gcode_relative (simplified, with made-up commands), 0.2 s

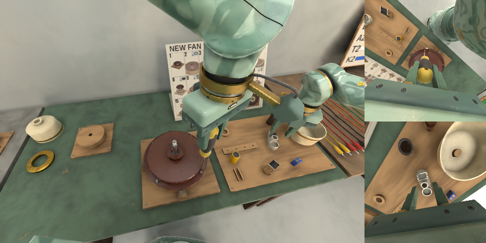R 509 -311 64, 1 0 -100, -30 -95 0, 39. L 337 -33 240, -3 0 -100, -68 73 2, 31. Base. Head 6 50. Camera 163 7 495, 64 6 -77, 10 -100 0

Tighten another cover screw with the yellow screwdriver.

T2 G91 G1 X0.6 Y-0.2 Z-4.3 A0.0 B0.0 C0.0 S21.5
